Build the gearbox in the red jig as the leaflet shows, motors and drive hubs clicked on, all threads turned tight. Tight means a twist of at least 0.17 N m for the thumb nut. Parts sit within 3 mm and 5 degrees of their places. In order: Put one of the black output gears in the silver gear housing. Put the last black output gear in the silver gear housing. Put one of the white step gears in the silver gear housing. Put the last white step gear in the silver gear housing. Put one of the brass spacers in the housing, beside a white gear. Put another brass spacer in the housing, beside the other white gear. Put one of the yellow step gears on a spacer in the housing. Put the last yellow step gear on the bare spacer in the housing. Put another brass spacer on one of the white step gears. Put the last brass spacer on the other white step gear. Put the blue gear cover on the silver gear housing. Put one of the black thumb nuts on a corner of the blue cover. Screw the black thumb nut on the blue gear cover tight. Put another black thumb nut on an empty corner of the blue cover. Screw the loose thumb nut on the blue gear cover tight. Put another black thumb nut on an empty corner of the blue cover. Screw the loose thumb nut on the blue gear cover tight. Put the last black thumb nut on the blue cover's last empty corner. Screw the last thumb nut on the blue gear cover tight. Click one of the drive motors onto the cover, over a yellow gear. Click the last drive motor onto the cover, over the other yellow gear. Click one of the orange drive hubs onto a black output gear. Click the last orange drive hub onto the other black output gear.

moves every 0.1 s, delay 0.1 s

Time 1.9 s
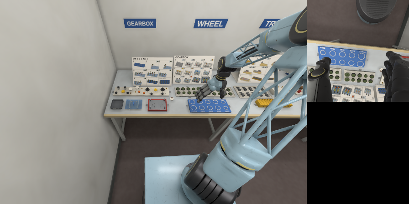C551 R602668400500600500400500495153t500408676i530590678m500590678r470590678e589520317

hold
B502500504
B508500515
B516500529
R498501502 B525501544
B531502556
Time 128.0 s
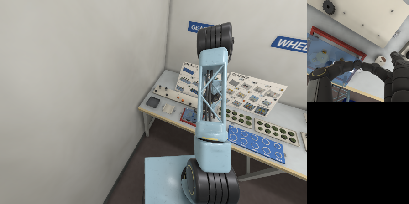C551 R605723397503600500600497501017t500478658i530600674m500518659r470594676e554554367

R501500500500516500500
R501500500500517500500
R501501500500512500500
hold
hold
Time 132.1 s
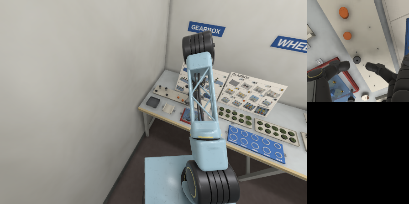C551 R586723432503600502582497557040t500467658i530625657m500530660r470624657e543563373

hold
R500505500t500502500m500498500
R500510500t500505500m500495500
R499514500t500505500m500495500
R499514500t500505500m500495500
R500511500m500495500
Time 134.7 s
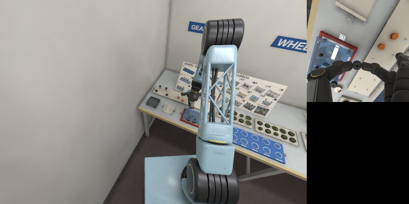C551 R578716419500600504497496600021t500475658i530611668m500519660r470610668e557548362

R489502484500464501500
R493504488500473501500
R495506493499482500500
R497505497
R499504499500498500500
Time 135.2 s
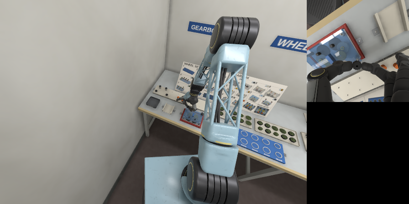C551 R573717413498600503446496584021t500475658i530611668m500519660r470610668e563546360

R501503500500500501500
hold
R500500500
hold
hold
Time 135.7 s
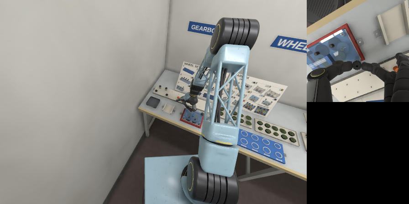C551 R573719413498600503443496582021t500475658i530611668m500519660r470610668e565547360

hold
R500503501
R501506502
R501508501500500499500
R501508500
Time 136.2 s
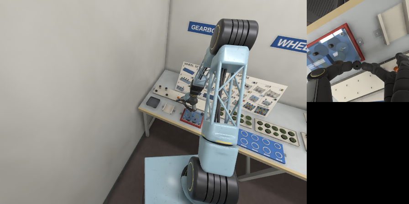C551 R574720413498600503444496583021t500475658i530611668m500519660r470610668e565548361

R499506500
R500504500501501500500
R500502500501506500500
R500500500500513500500
R500500500500522500500
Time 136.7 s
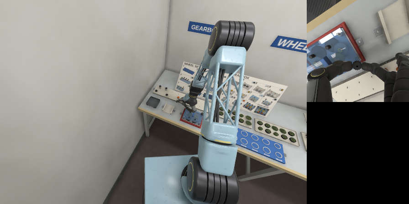C551 R573722413498600504446496584020t500475658i530611668m500519660r470610668e564549362

R500500500500530500500
R501500500500535500500
R501500500500536500500m500496498
R501500500500536500500
R501500500500533499500
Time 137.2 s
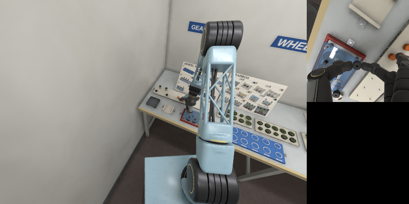C551 R574722413500600504502496600020t500475658i530611668m500518660r470610668e556550364

R501500500500521499500
R500500500
hold
hold
R500500500500498500500t500501500m500498499
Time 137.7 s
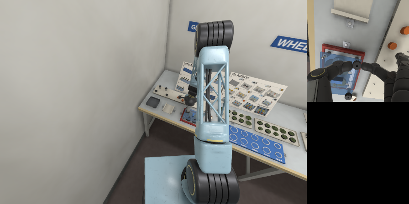C551 R574722413501600504527496596020t500475658i530611668m500518660r470610668e550550365

Rt500500501m500499500
R500500500500498500500t500499500m500501500
R500499500
R500497500499500501500t500498500m500501500
R501493500498501501500m500502500
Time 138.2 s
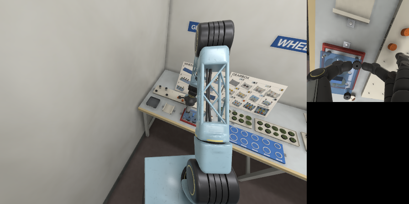C551 R574722413501600503525496597023t500474658i530611668m500520660r470610668e550550364

R501490500498502501500t500495500i500501499m500506500r500501499
R500490501498502500500t500492500i500507495m500510500r500507495
R500494504498501500500t500490501i500510492m500512500r500510492
R502497507t500489506i500510492m500512503r500511492e494503503
R503500509t500488511i500508494m500512508r500508494e497505504
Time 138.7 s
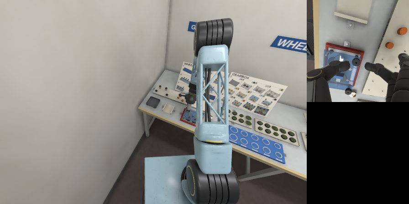C551 R574718414500600500527500596041t500466659i530617662m500530661r470617663e549549363

R503500510t500489514m500511512r500505496e499505504
R502501508t500489512i500503498m500507512e500505503
R502500506t500494508m500506510e500503502
Rt500498504m500504506r500503497e500501501
Rm500503503
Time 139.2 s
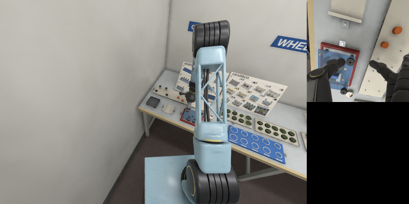C551 R576719418500600500527500596072t500450675i530625657m500545676r470622660e548551365

hold
hold
R500500500t500500499
R499500501
R494500509
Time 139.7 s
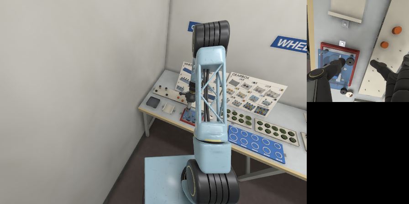C551 R576719418500600500527500596073t500451676i530625657m500547678r470622659e548551365

R489500517500500501500
R491500522
R498500523t500503500
R509500521
R517500517t500506501
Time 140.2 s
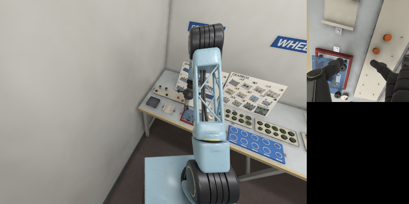C551 R572719427499600499527501596077t500447676i530625657m500547678r470622659e546554368

R523500507t500507501
R526500497
R521500486
R512500480t500498500
R501500478t500497500
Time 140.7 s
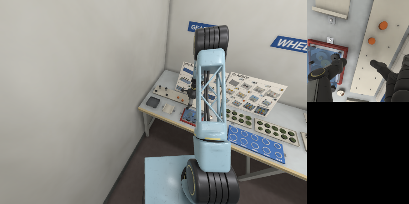C551 R581719427499600500527500596068t500456676i530625657m500547678r470622659e551556368

R493500479t500494500
R483500485t500492500
R477501492t500490500
R473501504t500492500
R478500513
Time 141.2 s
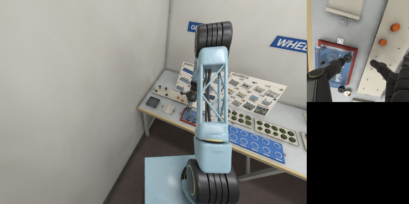C551 R576719420500600500526500597076t500448676i530625657m500547678r470622659e550552366

R488500519
R499500521t500503500
R509500520t500504500
R517500517t500506500e505509506
R523500507t500508500
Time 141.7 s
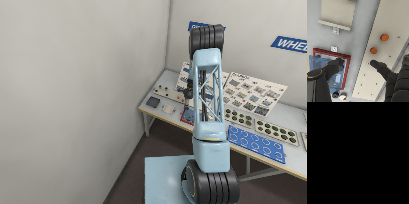C551 R573719429499600500527501596079t500445676i530625657m500547678r470622659e546555368

R526500497t500507500
R525500485t500504500
R514500479
R500500478t500499500
R491500480t500497500
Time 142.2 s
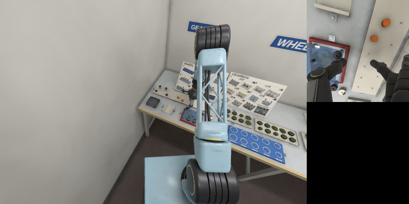C551 R582719425499600500527500596068t500456676i530625657m500547678r470622659e552555368

R483500486t500494500
R477500492t500492501
R473500504t500493501
R477500514t500498500
R489500520
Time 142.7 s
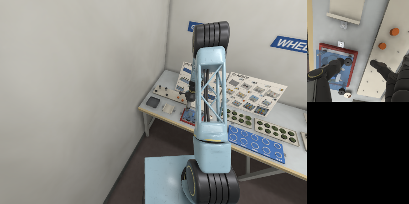C551 R574718421500600500526500597077t500447676i530625657m500547678r470622659e549552366

R499500521t500503500
R509500519t500504500
R517500516t500506500
R523500507t500507500
R526501497t500505500
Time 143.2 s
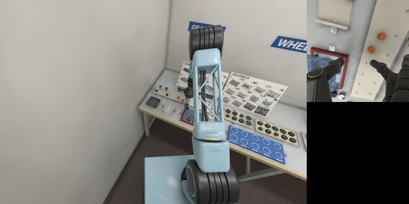C551 R575718430499600500528501596075t500449676i530625657m500547678r470622659e547556368

R523501486t500502500
R512500480t500499500
R500500478t500498500
R492500480t500495500
R483500485t500493501
